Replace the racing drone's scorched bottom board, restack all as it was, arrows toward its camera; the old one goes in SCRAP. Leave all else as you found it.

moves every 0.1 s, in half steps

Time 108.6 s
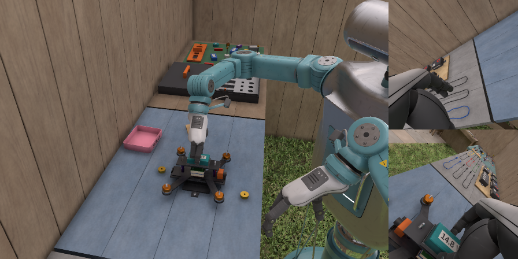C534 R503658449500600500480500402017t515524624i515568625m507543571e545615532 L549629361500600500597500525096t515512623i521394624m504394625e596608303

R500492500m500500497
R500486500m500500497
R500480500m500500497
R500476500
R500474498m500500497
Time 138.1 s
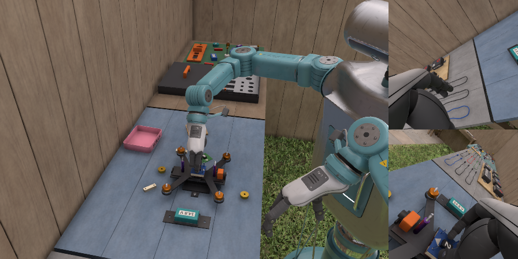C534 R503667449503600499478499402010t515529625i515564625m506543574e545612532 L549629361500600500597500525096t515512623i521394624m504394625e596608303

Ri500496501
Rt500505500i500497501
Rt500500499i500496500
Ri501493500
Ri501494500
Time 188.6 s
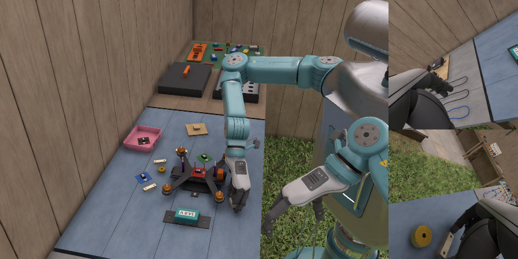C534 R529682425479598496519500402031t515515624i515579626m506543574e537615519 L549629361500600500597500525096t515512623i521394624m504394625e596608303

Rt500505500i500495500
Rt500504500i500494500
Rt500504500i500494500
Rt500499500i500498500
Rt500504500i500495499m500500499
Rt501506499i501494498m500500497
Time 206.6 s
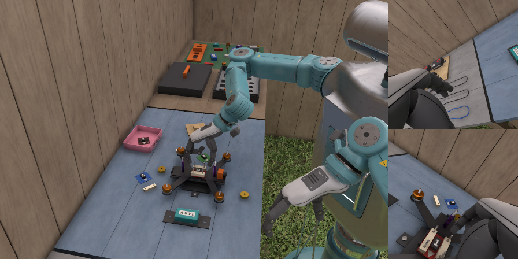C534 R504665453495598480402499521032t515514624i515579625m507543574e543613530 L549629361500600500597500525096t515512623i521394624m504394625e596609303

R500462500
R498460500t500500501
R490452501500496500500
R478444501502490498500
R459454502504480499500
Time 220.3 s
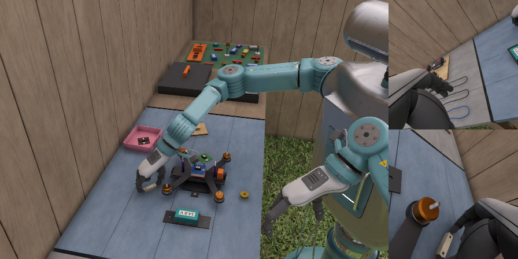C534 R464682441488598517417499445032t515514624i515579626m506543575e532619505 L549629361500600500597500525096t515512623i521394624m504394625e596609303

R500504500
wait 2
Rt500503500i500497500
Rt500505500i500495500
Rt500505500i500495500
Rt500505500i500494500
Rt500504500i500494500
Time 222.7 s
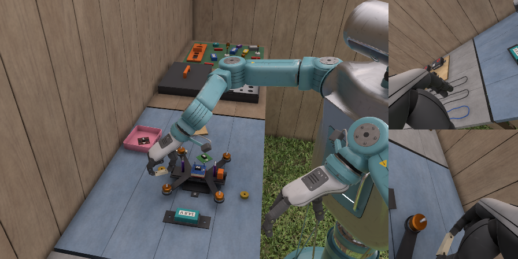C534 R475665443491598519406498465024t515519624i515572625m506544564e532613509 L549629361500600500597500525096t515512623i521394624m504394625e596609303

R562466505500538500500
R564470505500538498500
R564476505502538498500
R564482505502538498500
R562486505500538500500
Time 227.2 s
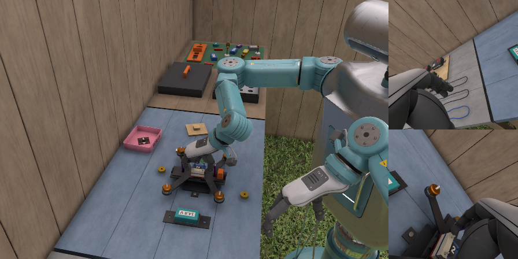C534 R502667445503598521402498520031t515514624i515579626m506543572e531612503 L549629361500600500597500525096t515512623i521394624m504394625e596608303

R500478500
R500464500m500500501
R500454500e499470506
R497452508498500500500e501456510
R495460518496500499500e506460527
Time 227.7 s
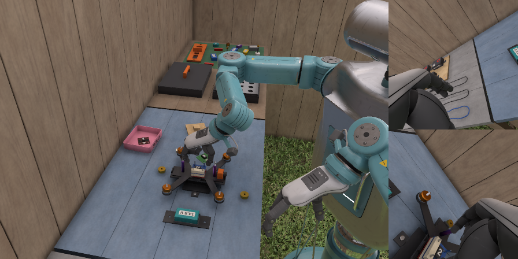C534 R502658446502598520402498519032t515514624i515579626m506543574e530606504 L549629361500600500597500525096t515512623i521394624m504394625e596608303

R488474541490500501500e518480557
R480492568481500503500e535498592
R475510591477500505500e553512613
R471522601475500505500e570524621
R471532603475500505500
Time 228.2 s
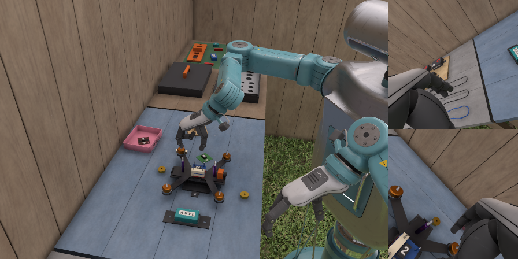C534 R496657463500600504402499520032t515514624i515579626m506543574e541606528 L549629361500600500597500525096t515512623i521394624m504394625e596608303

R471540603475500505500
R472548597475500507500
R473556593477500505500
R477562576481500503500
R485562550485500504500
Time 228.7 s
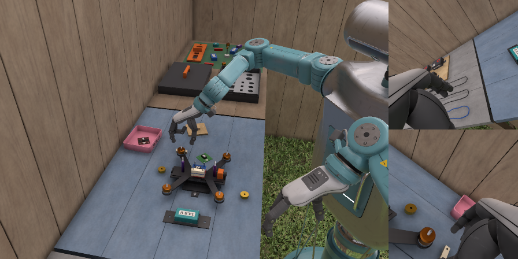C534 R489670487496598483402500520032t515514624i515579626m506543574e561610547 L549629361500600500597500525096t515512623i521394624m504394625e596608303

R492552525
R499536510
R500520500
hold
hold
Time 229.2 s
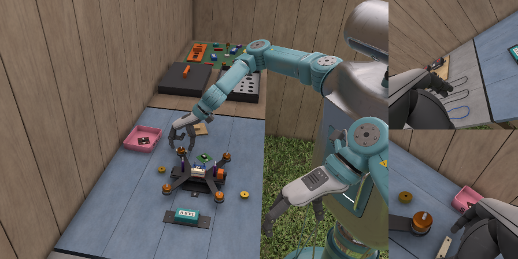C534 R488679491495598480402499520032t515514624i515579626m506543574e562612548 L549629361500600500597500525096t515512623i521394624m504394625e596608303

R500500500
R500504500498502500500
R500510500498504500500
R500514500
R500516500
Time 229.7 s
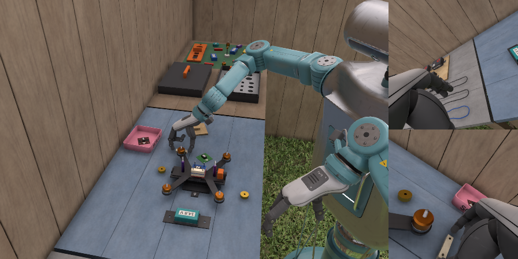C534 R488681491495598479402499521032t515514624i515579626m506543574e562613548 L549629361500600500597500525096t515512623i521394624m504394625e596608303

R500510500
R500504500
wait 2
Rt500505500i500495500
hold
Rt500505500i500494500
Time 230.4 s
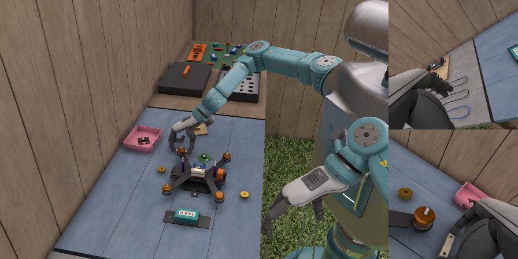C534 R488682491495598479402499521027t515517624i515576626m506543574e562613547 L549629361500600500597500525096t515512623i521394624m504394625e596608303

Rt500504500i500494500
Rt500504500i500494500
Rt500502500i501497500
Rt500506499i501494499m500500498
Rm500500497
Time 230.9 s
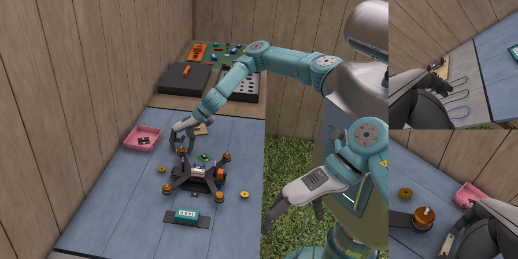C534 R488682491495598479402499521023t515519625i515572626m506543573e562613547 L549629361500600500597500525096t515512623i521394624m504394625e596608303

Rt500509498i500492498m500500497
Rt501508499m500500497
Rm500500497
Ri501492499m500500497
hold
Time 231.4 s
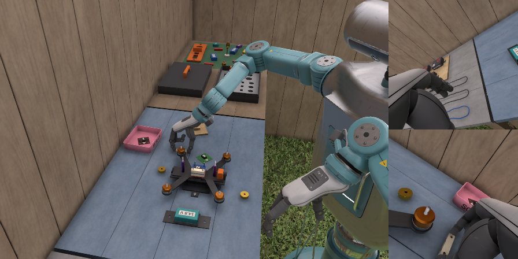C534 R488682491495598479402499521023t515520624i515572625m506543568e562613547 L549629361500600500597500525096t515512623i521394624m504394625e596608303

R500492500t500508499m500500497
R500480500
R501460496
R503440490m500501498
R510428475
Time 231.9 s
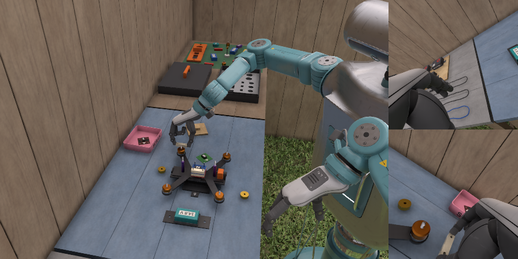C534 R488672489495598479402499522023t515520624i515572626m506544565e563611548 L549629361500600500597500525096t515512623i521394624m504394625e596608303

R519426454e487476494
R528434433e474482484
R534448420e463492475
R537464410500498500500e453498463
R538476406e444500452
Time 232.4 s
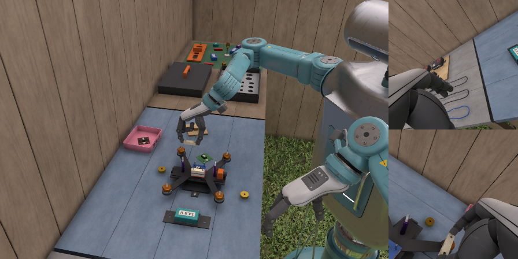C534 R497658470495598479402499521023t515520624i515572626m506544564e555608543 L549629361500600500597500525096t515512623i521394624m504394625e596608303

R537488410
R534504418
R525516437500498498500
R516526462
R506524485
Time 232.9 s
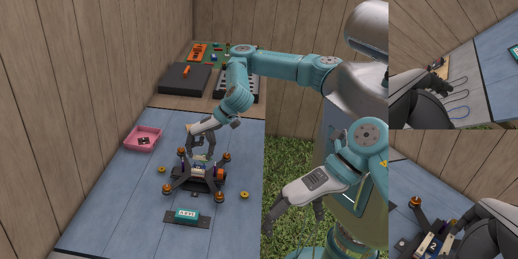C534 R504661453496598480402500520023t515520624i515572626m506544564e544610531 L549629361500600500597500525096t515512623i521394624m504394625e596608303

hold
R500502500
R500500500
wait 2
R500502500
R500506500
R500508500
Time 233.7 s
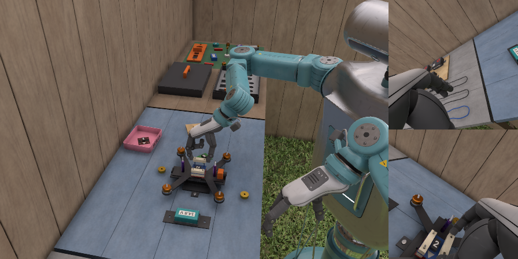C534 R504662453495598479402500520023t515520624i515572626m506544564e544612531 L549629361500600500597500525096t515512623i521394624m504394625e596608303

R500510500
R500510500
R500512500
R500510500
R500510500
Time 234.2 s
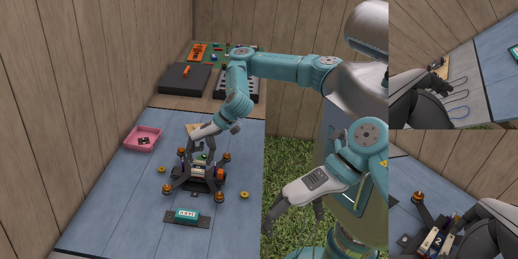C534 R504665453496598479402500520023t515520624i515572626m506544564e544613530 L549629361500600500597500525096t515512623i521394624m504394625e596608303

R500510500
R500512500
R500512500
R500508500
R500504500
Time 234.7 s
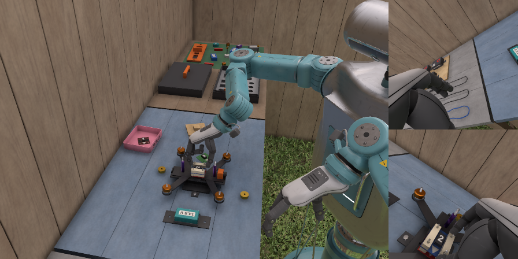C534 R504667453495598479402500520023t515520624i515572626m506544564e544614530 L549629361500600500597500525096t515512623i521394624m504394625e596608303

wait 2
Rt500506499i501494499
Rt500502500i500498500
R500500500t500499500i500501500
Rt500499500i500501500
Rt500498500i500502500
Rt500497500i500502500
Rt500494500i500506500m500500502
Rt500496500m500499505
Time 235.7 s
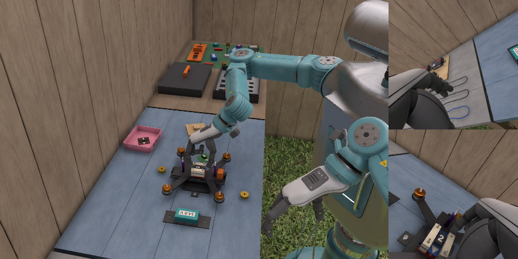C534 R504667453496598479402500520031t515514625i515577626m506544565e544614530 L549629361500600500597500525096t515512623i521394624m504394625e596608303

Rt500499500m500500506
Ri500501500m500500506
R500498500m500500505
R500486500e498486500
R500474502m500500502
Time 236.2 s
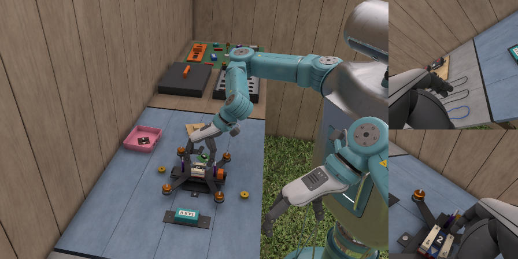C534 R504665453496598479402500520032t515514625i515580626m506544573e544613530 L549629361500600500597500525096t515512623i521394624m504394625e596608303

R500466502
R500464500m500500501
R500466502500498500500
R501470508502494500500
R503480521504484501500
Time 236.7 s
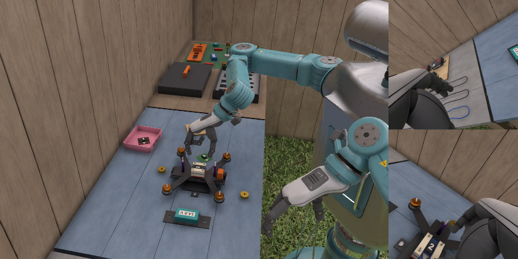C534 R504657454496598480401499516032t515514625i515580626m506544574e544609532 L549629361500600500597500525096t515512623i521394624m504394625e596608303

R504492529506474501500
R507504537506468499500
R506512541508466499500
R508520544508464501500
R506524543508462501500
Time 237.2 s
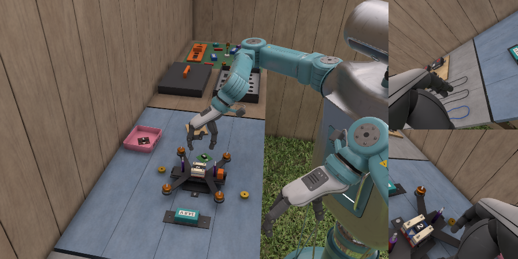C534 R506659465501599486401499486032t515514625i515580626m506544574e555608543 L549629361500600500597500525096t515512623i521394624m504394625e596608303

R508528546508464501500
R508530546508464501500
R508534544508464503500
R508538542508464503500
R508542540506466503500
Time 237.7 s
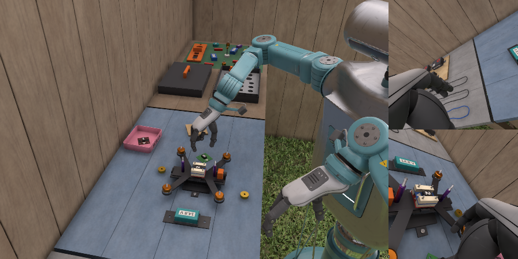C534 R508668477502600494411499454032t515514625i515580626m506544574e567608551 L549629361500600500597500525096t515512623i521394624m504394625e596608303

R507542535506470503500
R505538525504478503500
R502528514502488500500
R501516506502496500500
R500508502
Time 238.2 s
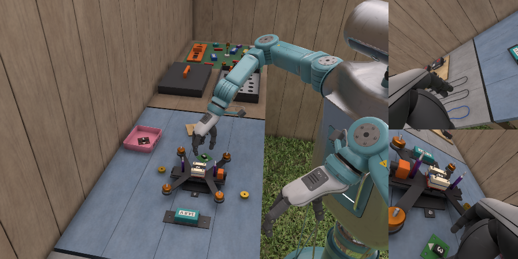C534 R508676482501600496418499443032t515514625i515580626m506544574e571609553 L549629361500600500597500525096t515512623i521394624m504394625e596608303

hold
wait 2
R502502500t500506500i500494500
R502506500500500498500t500511500i500488500
R502508500t500512500i500487500
R500508500t500503499i501496499
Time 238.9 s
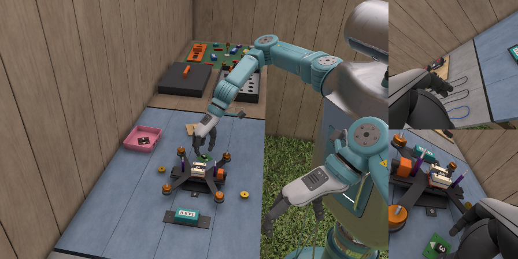C534 R509677482502600497418500443018t515523625i515570626m506544574e570609553 L549629361500600500597500525096t515512623i521394624m504394625e596608303

R500508498t501511497i502488497m500500498
R500510498t500503500i500497500m500500501
R500510500t500505499i500494499m500500499
R500508500t501511497i502488496m500500498
R500508500t500498500i500501500m500500501
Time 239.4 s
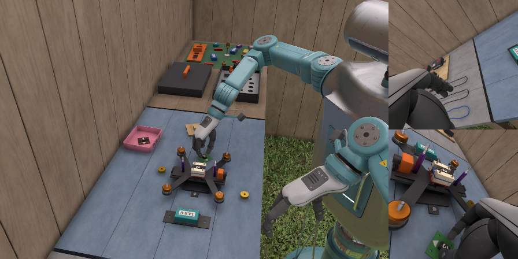C534 R509679482502600497418500443005t516532623i516560624m506544573e570610553 L549629361500600500597500525096t515512623i521394624m504394625e596608303

R500510500t500504499i500496499m500500499
R500510500t499493503i498509503m500500502
R500508500
hold
Rt500499500
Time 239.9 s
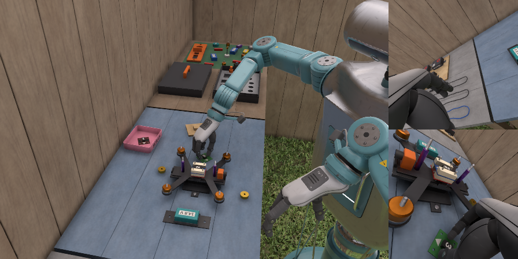C534 R509682482502600497418500443011t515528625i515565625m506544574e569610552 L549629361500600500597500525096t515512623i521394624m504394625e596608303

R500500500
hold
Rt500504500i500497500
Rt500505500i500495500
Rt500505500
Rt500505500i501495500
Rt500504500i501495500
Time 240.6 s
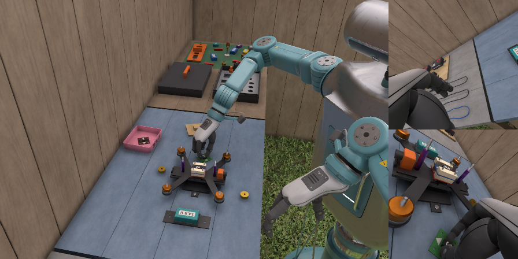C534 R509682482502600497418500443002t515534624i516559626m506544574e569610552 L549629361500600500597500525096t515512623i521394624m504394625e596608303

Rt500504500i501495500
Rt500502499i500497499
Rt501506498i501494498m500500497
Ri501494497
Rt501508498i501493498m500500497
Rm500500497
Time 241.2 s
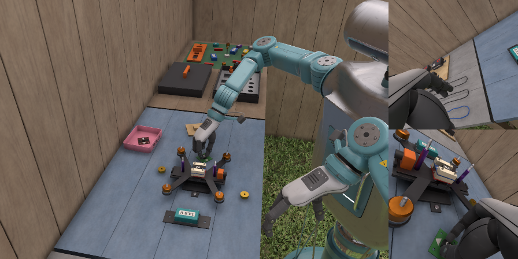C534 R509681482502600497418500443001t515535624i516557625m506544572e569610552 L549629361500600500597500525096t515512623i521394624m504394625e596608303

Rm500500497
Rt500507498m500500497
R500498500
R500488500m500500497
R499472496500496500500
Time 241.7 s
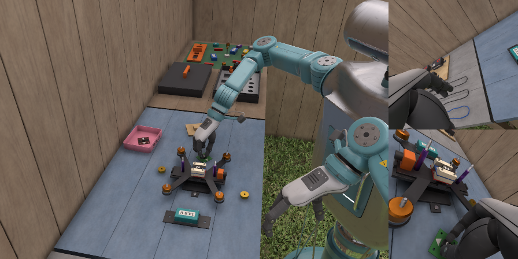C534 R509681482502600497418500443000t515535624i516558626m507544568e570610552 L549629361500600500597500525096t515512623i521394624m504394625e596608303

R498454484500488500500
R494442469500480500500t501507498m500501498
R492442454500472500500
R491448448500466500500e461486478
R490458446500464500500
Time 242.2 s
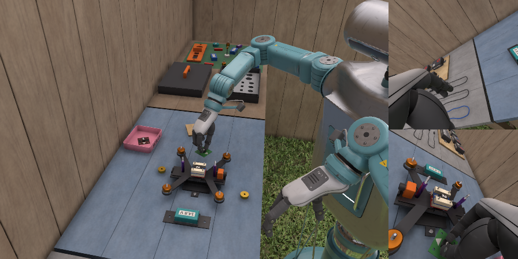C534 R508667473502600497431500427001t515535624i516558626m507545565e565607550 L549629361500600500597500525096t515512623i521394624m504394625e596608303

R490464446500466500500
R490470444500466500500
R490474446500464500500
R490478446500464500500
R489484448498466500500
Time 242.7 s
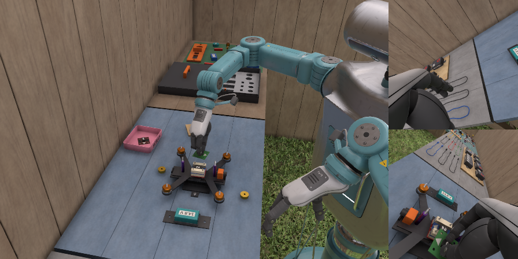C534 R505659458503600498458500409001t515535624i516558626m507545565e552606541 L549629361500600500597500525096t515512623i521394624m504394625e596608303

R491492452498470500500
R494502459500474500500
R496514473500482500500
R498520486500490500500
R499514494
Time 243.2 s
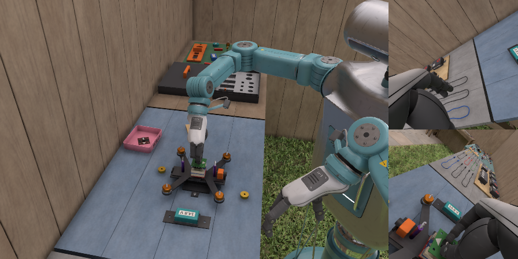C534 R503661449504600499478499403001t515535624i516558626m507545565e545608533 L549629361500600500597500525096t515512623i521394624m504394625e596608303

hold
hold
hold
R500502502
R500502502500502500500
hold
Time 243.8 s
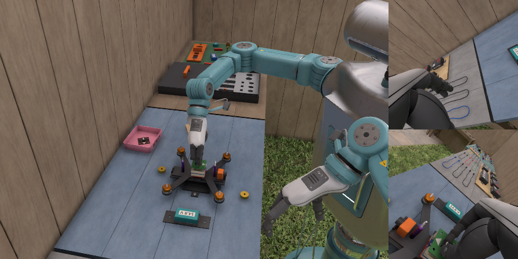C534 R503661449504600499477499403001t515535624i516558626m507545565e545608533 L549629361500600500597500525096t515512623i521394624m504394625e596608303

R498500502500502500500
R498502502500502500500
R500506502
R500510500
R500512500
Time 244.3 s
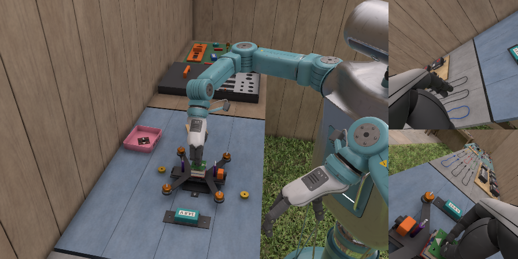C534 R503662449503600498476499403001t515535624i516558626m507545565e545609533 L549629361500600500597500525096t515512623i521394624m504394625e596608303

R500500500
hold
hold
hold
hold
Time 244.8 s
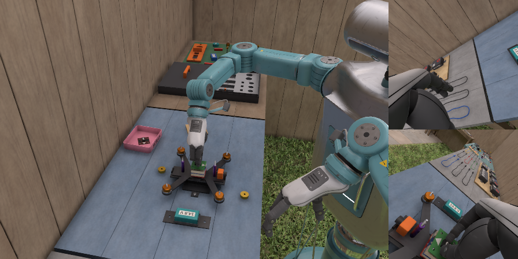C534 R503662449504600499476499403001t515535624i516558626m507545565e545609533 L549629361500600500597500525096t515512623i521394624m504394625e596608303

hold
R500496500
R500492500
hold
hold
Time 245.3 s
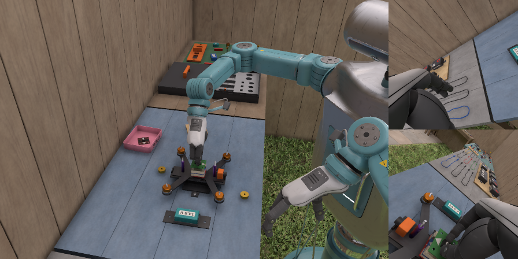C534 R503661449503600499476499403001t515535624i516558626m507545565e545608533 L549629361500600500597500525096t515512623i521394624m504394625e596608303

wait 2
R502500498
R502502498
R500506500
R500510500
R500512500
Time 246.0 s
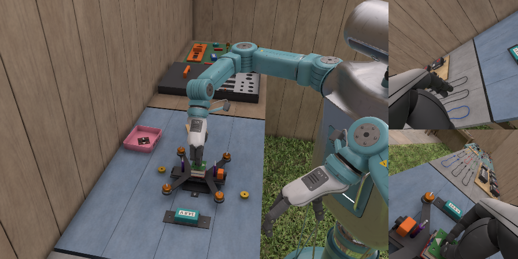C534 R503662449504600499476499403001t515535624i516558626m507545565e545609533 L549629361500600500597500525096t515512623i521394624m504394625e596608303

R500510500
R500510500
R500508500
hold
R500500500
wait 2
